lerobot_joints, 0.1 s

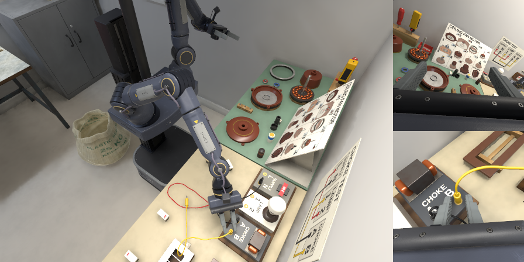R joints -20 63 -47 76 -45 16 85, 697 -351 61, 56 -49 -67, -66 -75 -1, 24. L joints 55 -16 -42 139 69 89 60, 237 387 282, 99 -13 -7, -9 -90 43, 110. Torso joints 455. Base. Camera 751 -560 876, -39 47 -79, 80 60 -4
{"right_j1.pos": -20.5, "right_j2.pos": 63.4, "right_j3.pos": -46.5, "right_j4.pos": 75.9, "right_j5.pos": -44.6, "right_j6.pos": 15.8, "right_j7.pos": 84.7, "right_grip.pos": 22, "left_j1.pos": 54.6, "left_j2.pos": -16.2, "left_j3.pos": -42.4, "left_j4.pos": 138.7, "left_j5.pos": 69.5, "left_j6.pos": 89.1, "left_j7.pos": 59.7, "left_grip.pos": 100, "t1.pos": 454.9, "forward.pos": 0.0, "left.pos": 0.0, "turn_left.pos": 0.0}

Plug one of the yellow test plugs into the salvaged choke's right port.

{"right_j1.pos": -24.3, "right_j2.pos": 61.2, "right_j3.pos": -48.3, "right_j4.pos": 79.9, "right_j5.pos": -44.8, "right_j6.pos": 15.7, "right_j7.pos": 85.5, "right_grip.pos": 21, "left_j1.pos": 54.6, "left_j2.pos": -16.1, "left_j3.pos": -42.5, "left_j4.pos": 138.7, "left_j5.pos": 69.5, "left_j6.pos": 89.2, "left_j7.pos": 59.6, "left_grip.pos": 100, "t1.pos": 455.0, "forward.pos": 0.1, "left.pos": -0.1, "turn_left.pos": 0.0}
